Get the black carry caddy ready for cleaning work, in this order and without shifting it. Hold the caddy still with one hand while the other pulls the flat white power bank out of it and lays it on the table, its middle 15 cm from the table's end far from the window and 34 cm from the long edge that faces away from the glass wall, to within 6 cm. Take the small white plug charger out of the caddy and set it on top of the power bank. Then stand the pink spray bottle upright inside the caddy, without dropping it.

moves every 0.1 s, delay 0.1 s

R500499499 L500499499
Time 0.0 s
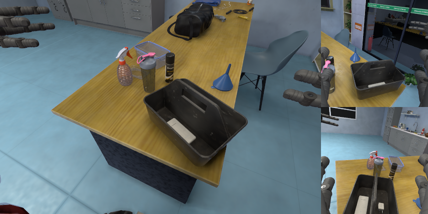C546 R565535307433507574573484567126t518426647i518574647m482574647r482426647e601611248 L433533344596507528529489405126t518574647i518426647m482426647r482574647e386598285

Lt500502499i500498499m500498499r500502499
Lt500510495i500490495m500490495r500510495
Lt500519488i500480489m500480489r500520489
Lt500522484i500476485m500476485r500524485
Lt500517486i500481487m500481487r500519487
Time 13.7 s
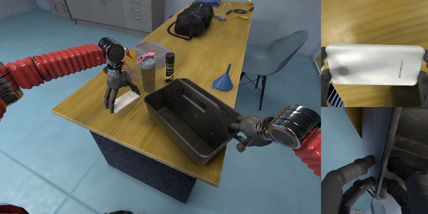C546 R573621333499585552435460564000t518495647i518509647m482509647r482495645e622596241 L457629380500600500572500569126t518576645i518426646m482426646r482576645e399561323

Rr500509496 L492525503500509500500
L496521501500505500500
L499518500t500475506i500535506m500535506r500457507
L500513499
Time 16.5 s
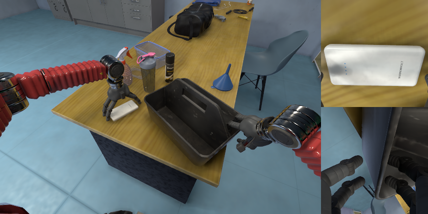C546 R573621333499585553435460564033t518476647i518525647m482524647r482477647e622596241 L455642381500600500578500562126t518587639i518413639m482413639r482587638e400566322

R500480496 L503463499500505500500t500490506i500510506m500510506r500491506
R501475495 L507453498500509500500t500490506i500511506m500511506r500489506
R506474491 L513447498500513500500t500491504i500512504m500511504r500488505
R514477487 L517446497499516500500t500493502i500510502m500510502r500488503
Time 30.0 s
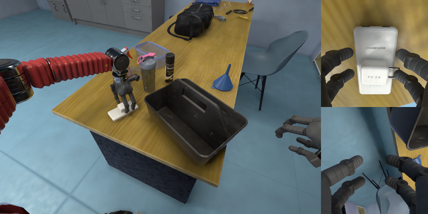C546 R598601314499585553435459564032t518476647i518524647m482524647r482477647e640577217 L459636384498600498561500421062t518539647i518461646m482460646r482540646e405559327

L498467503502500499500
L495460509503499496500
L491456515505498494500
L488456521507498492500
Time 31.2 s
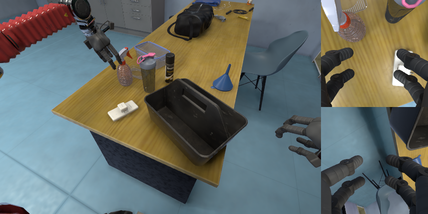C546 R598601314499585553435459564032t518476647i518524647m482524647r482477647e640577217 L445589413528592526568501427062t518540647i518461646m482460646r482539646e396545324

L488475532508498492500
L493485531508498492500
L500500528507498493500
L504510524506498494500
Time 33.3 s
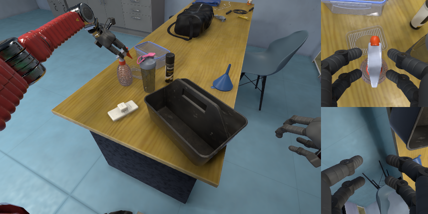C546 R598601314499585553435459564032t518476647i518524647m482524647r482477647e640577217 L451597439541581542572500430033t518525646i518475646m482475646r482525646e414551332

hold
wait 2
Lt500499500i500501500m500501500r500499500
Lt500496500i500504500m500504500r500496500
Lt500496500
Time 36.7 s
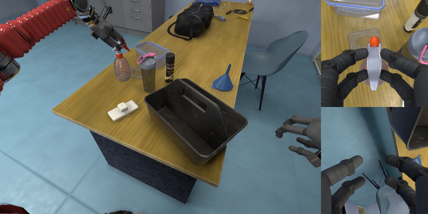C546 R598601314499585553435460564032t518476647i518524647m482524647r482477647e640577217 L451581427537581546578500437014t519514646i518484646m482485645r482515645e398546325

L502476453499491500500
L503473448499491500500
L505473449500491500500
L509475452500490500500
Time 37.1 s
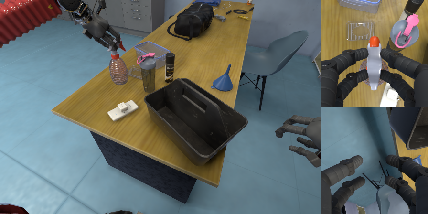C546 R598601314499585553435459564032t518476647i518524647m482524647r482477647e640577217 L452572407530581551586500448014t519514646i518484646m482485645r482515645e384542315

L515478455499490500500
L520480460499490500500
L526482463499490500500
L531485468500490500500
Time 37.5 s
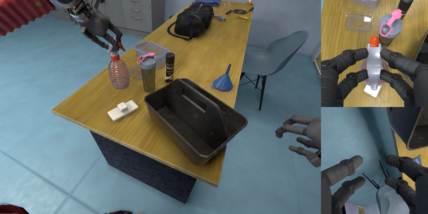C546 R598601314499585553435460564032t518476647i518524647m482524647r482477647e640577217 L460564390522581555592500462014t519514646i518484646m482485645r482515645e382540313

L537488471500490500500e522490519
L542490475499490500500e528488523
L548492478499490500500
L552494482500490500500
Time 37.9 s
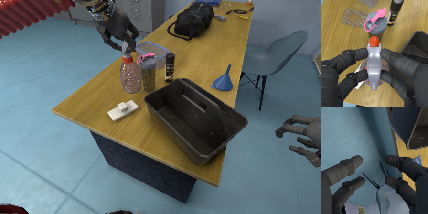C546 R598601314499585553435459564032t518476647i518524647m482524647r482477647e640577217 L477560379514581557597500476014t519514646i518484646m482485645r482515645e394536322

L555497483500490500500
L552500486500490500500
L545507488500492499500
L533517490500494499500
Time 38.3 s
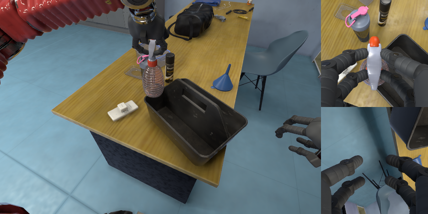C546 R598601314499585553435459564032t518476647i518524647m482524647r482477647e640577217 L499561373506581558599500490014t519514646i518484646m482485645r482515645e416534333

L520530493500497500500
L510541496500498500500
L503548498
L500547499
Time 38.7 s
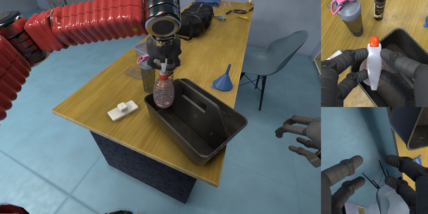C546 R598601314499585553435459564032t518476647i518524647m482524647r482477647e640577217 L505578371504581558600500494014t519514646i518484646m482485645r482515645e421541335

L499542499
L500534499
L500524499
L499516499
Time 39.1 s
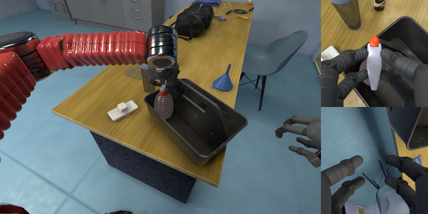C546 R598601314499585553435459564032t518476647i518524647m482524647r482477647e640577217 L505593371504581558600500494014t519514646i518484646m482485645r482515645e420549335

L499509499
L500505499e499500500
hold
hold
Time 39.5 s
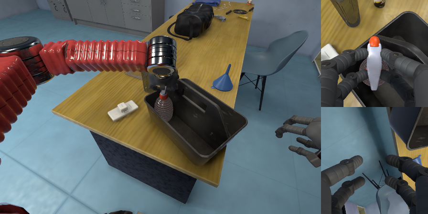C546 R598601314499585553435459564032t518476647i518524647m482524647r482477647e640577217 L505597372504581559600500493014t519514646i518484646m482485645r482515645e420550335

hold
hold
Lt500485493i500523489m500522490r500478490
Lt500497499i500504499m500504499r500496499
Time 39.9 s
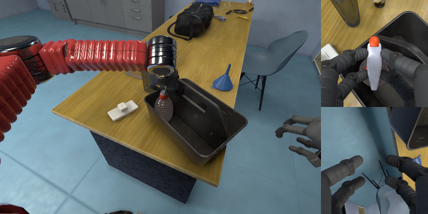C546 R598601314499585553435459564032t518476647i518524647m482524647r482477647e640577217 L505597372504581558600500493015t519515646i518484646m482485645r482515645e420550334

Lt500501500i500499500m500499500r500501500
hold
hold
Lt500500499i500500499m500500499r500500499
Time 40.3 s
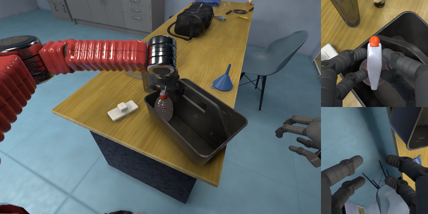C546 R598601314499585553435459564032t518476647i518524647m482524647r482477647e640577217 L505596371504581558600500493019t519517646i518482646m482483646r482517646e420550335

Lt500503500i500497500m500497500r500503500
Lt500508500i500492500m500492500r500508500
Lt500508501i500493501m500492501r500508501
Lt500505501i500496501m500495501r500505501
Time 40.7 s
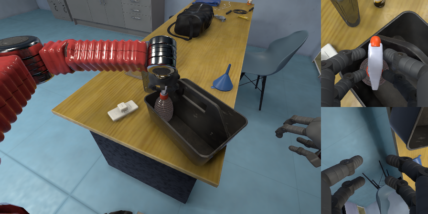C546 R598601314499585553435459564032t518476647i518524647m482524647r482477647e640577217 L505597371504581558600500493032t519524646i518476646m482477646r482523646e420550334

L499496498
L499491495
L499483492
L499474488
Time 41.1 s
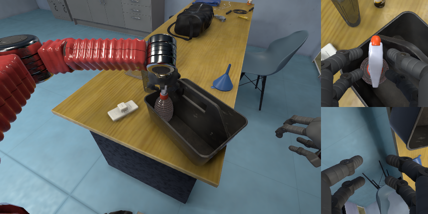C546 R598601314499585553435459564032t518476647i518524647m482524647r482477647e640577217 L504594370504581558600500493035t519526647i518475647m482475647r482525647e420549335

L498466484
L494461481
L490455478
L488452476e493471498
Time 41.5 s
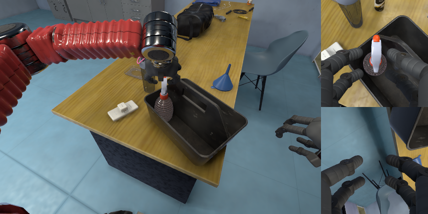C546 R598601314499585553435459564032t518476647i518524647m482524647r482477647e640577217 L502578362504581559600500493035t519526647i518475647m482475647r482525647e419541334

L488455477e491460496
L490462481e492459493
L493474488e494472494
L496489494e498488497
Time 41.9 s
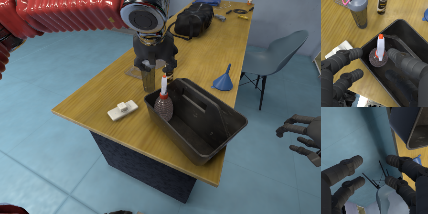C546 R598601314499585553435459564032t518476647i518524647m482524647r482477647e640577218 L498563355504581559600500493035t519526647i518475647m482475647r482525647e415527332

Le499497499
hold
hold
hold
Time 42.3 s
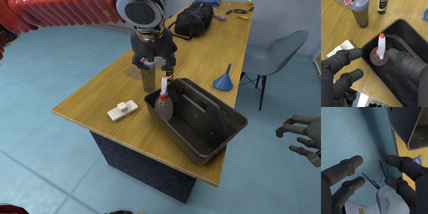C546 R598600314499585553435459564032t518476647i518524647m482524647r482477647e640577217 L498562354504581558600500494035t519526647i518475647m482475647r482525647e415525332

hold
hold
hold
hold
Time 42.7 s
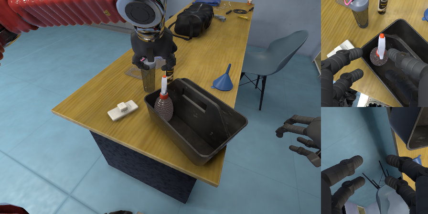C546 R598600314499585553435459564032t518476647i518524647m482524647r482477647e640577217 L498562354504581558600500494035t519526647i518475647m482475647r482525647e415525332

hold
hold
hold
hold
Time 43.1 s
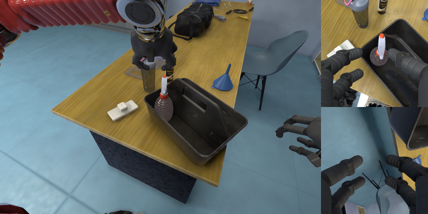C546 R598600314499585553435459564032t518476647i518524647m482524647r482477647e640577217 L498562354504581558600500494035t519526647i518475647m482475647r482525647e415525332

done
